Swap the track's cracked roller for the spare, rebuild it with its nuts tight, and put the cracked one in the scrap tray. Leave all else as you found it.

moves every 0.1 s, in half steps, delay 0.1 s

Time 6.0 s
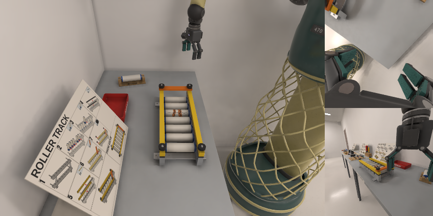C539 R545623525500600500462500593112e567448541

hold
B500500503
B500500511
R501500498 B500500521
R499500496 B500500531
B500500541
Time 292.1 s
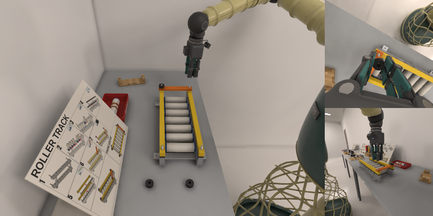C539 R539621467500600499521499402026e640539529

hold
R500520500
R501538498
R501546498
R500546500
R502538501
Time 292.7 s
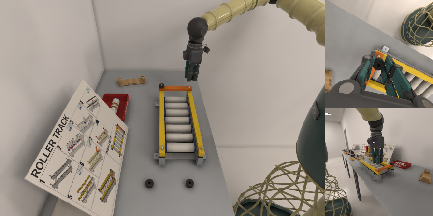C539 R539628467500600499521499402026e639541529

R501526498
R499516498e496512501
R499512498
R501510498
R501508498
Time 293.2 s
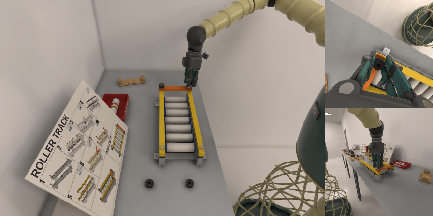C539 R539635467500600499521499402026e637544529

R501504498
hold
hold
R500508500
R500516500500508500500
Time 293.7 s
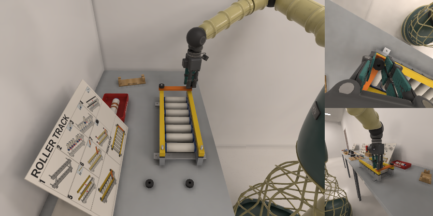C539 R539636467500600499521499402026e637544529

R500512500500544500500
R500504500502580501500e496502499
R500504500502598501500
R500504500500604500500e498502499
R500504500500604500500
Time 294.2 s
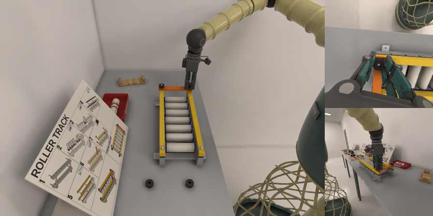C539 R539638467499600500471499404026e636544529

R502504499500604500500e498502499
R502504499500604500500
R502504499499604502500e500502500
R502504499499604502500
R502504499498604501500e502506501
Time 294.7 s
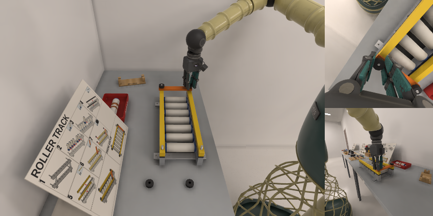C539 R539638467500600501408500461026e636544529

R502504499498604501500
R502504499499602502500e500504500
R501504498499604502500
R501504498499604502500e500502500
R501504498500604500500
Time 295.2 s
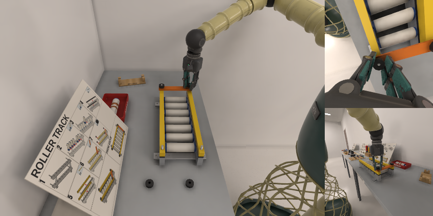C539 R539638467500600500422500562025e636544529

R502504499500604500500e500502500
R501504498499604502500
R501504498499604502500e500502500
R501504498500604500500e501506502
R501504498498604499500
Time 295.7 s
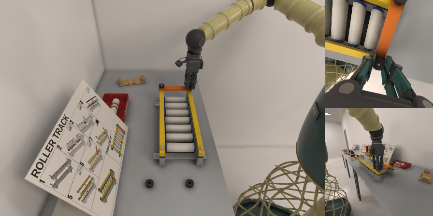C539 R539638467500600500507499600025e635543529

R500504500498604501500e504502501
R500504500499602502500
R500504500499602502500e502502501
R500504500498604501500
R500504500498604501500e504504501
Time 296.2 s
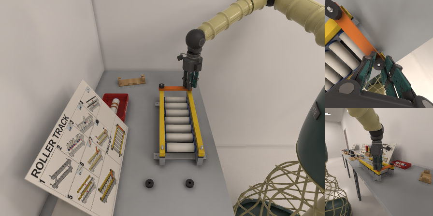C539 R539638467501600500586499551025e635543529

R500504500499604502500
R500504500499604502500e502506501
R502504501499598502500
R502504501499560502500
R500504500499522502500
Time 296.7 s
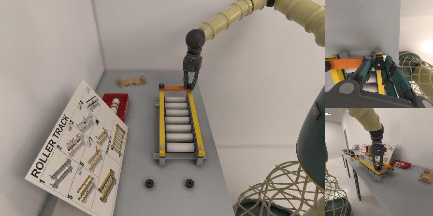C539 R539638467501600500594499466025e636543529

R502504501
hold
R500504500500500500511
hold
hold
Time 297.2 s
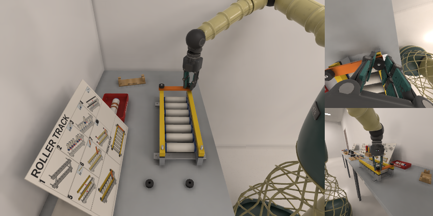C539 R539638467500600499587500450025e636543529

hold
R501498498500492500500
R501498498500456500500e500502500
R501500498502418501500
R501500498502400501500e498502499
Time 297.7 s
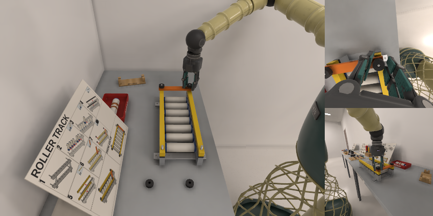C539 R539639467500600499593499463036e636544529

R501498498500396500500
R500500500500396500500e500504500
R500498500502396501500e498506499
R501500498502398499500
R499498498501396498500e499502502
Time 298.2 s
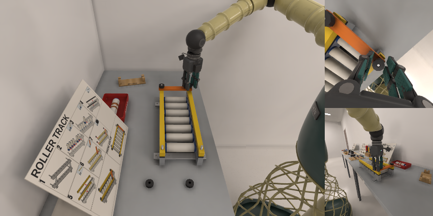C539 R539639467500600499588500547036e636544529

R499498498500396500500
R500500500500396500500e502502501
R500500500502398501500
R501500498502398501500e500502500
R501498498500396500500
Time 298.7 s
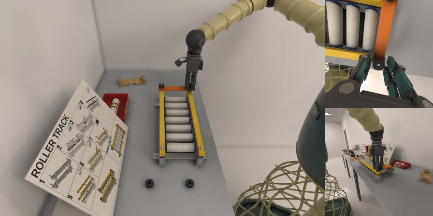C539 R539639467501600500510500599036e636544529

R501498498501396498500e498500499
R500500500502398501500
R498500499502396501500e500502500
R501498498500396500500
R501498498501396498500e500502500
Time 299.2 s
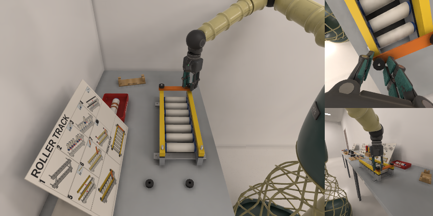C539 R539639467500600501423500564036e636544529

R500498500502396501500
R498500499502398501500e500502500
R501498498500400500500
R501500498500400500500e502504501
R501500498500400500500
